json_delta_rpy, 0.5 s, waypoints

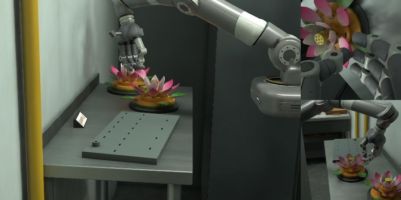R 595 -274 156, -26 30 -92, 59 -70 -40, 1, tips 0 -12 176, 30 10 177, 0 12 179, -30 10 178. Base. Camera 497 1747 527, 2 -97 -25, -100 -3 2

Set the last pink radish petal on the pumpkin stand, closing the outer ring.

{"arm": {"position": {"x": -7.1, "y": 8.2, "z": -23.7}, "rotation": {"roll": -0.4, "pitch": -0.2, "yaw": 0.4}, "grip": 0.00, "thumb": {"thumb_x": 0.0, "thumb_y": 3.3, "thumb_z": -1.4}, "index": {"index_x": 0.0, "index_y": 0.1, "index_z": 0.0}, "middle": {"middle_x": 0.0, "middle_y": -3.2, "middle_z": -0.9}, "ring": {"ring_x": 0.0, "ring_y": 0.1, "ring_z": 0.0}}, "base": {"forward": 0.1, "left": 0.0, "turn_left": 0.0}}
